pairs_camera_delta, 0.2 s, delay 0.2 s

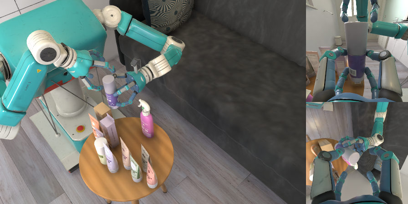R -166 -92 900, 54 23 81, 84 -14 -52, 78, tips 0 -46 123, 46 0 123, 0 46 123, -46 0 123. L -138 -26 994, -77 52 -36, -50 -85 -16, 55, tips 0 33 123, 35 0 123, 0 -35 123, -34 0 123. Camera 1447, -5 -66 -75

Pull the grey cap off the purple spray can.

R: position x=+14 y=+23 z=+31 rotation rx=-0.2 ry=+0.3 rz=-0.3 grip=-15 thumb thumb_x=+0 thumb_y=+8 thumb_z=+0 index index_x=-8 index_y=+0 index_z=+0 middle middle_x=+0 middle_y=-8 middle_z=+0 ring ring_x=+8 ring_y=+0 ring_z=+0 | L: position x=+0 y=+0 z=+0 grip=-15 thumb thumb_x=+0 thumb_y=-12 thumb_z=-3 index index_x=-19 index_y=+0 index_z=-5 middle middle_x=+0 middle_y=+19 middle_z=-5 ring ring_x=+18 ring_y=+0 ring_z=-5
